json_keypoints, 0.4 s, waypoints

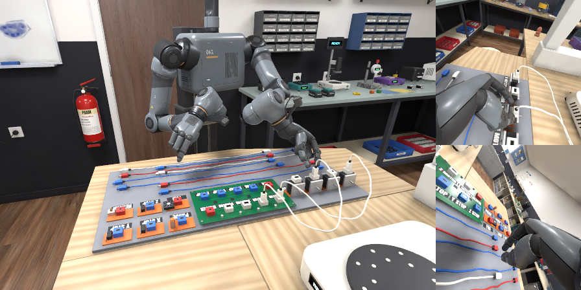R 381 -362 89, -13 -45 -88, 65 -71 27, 0, tips 17 37 124, 24 56 125, 6 44 75, -13 40 67. L 665 -66 92, 67 -22 -71, 3 -95 32, 7, tips 12 -29 123, 25 -59 123, 6 -45 63, -14 -42 56. Base. Camera 1033 -675 444, -74 53 -41, 58 81 -1
{"right": {"points": [397.3, -307.8, 194.9, 375.0, -354.6, 86.2, 387.9, -368.8, 91.5], "thumb": [16.9, 37.5, 123.6], "index": [24.3, 55.7, 125.1], "middle": [5.6, 44.2, 75.3], "ring": [-13.1, 40.2, 67.1]}, "left": {"points": [584.8, -39.0, 177.4, 665.2, -78.8, 96.6, 664.5, -53.2, 87.8], "thumb": [11.7, -28.6, 122.5], "index": [24.7, -59.4, 123.4], "middle": [5.6, -45.0, 63.2], "ring": [-13.5, -42.5, 55.9]}, "base": [0.0, 0.0, 0.000]}

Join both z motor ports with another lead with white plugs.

{"right": {"points": [388.9, -304.4, 184.8, 362.2, -359.4, 81.1, 376.0, -372.8, 86.5], "thumb": [17.0, 37.1, 123.7], "index": [24.4, 55.6, 125.1], "middle": [5.6, 44.2, 75.4], "ring": [-13.2, 40.2, 66.5]}, "left": {"points": [565.9, -13.1, 200.9, 634.1, -61.8, 113.7, 638.4, -33.5, 106.3], "thumb": [15.7, -27.2, 123.5], "index": [24.7, -64.1, 124.5], "middle": [5.6, -43.5, 72.8], "ring": [-13.5, -41.1, 62.6]}, "base": [-0.1, 0.0, 0.001]}
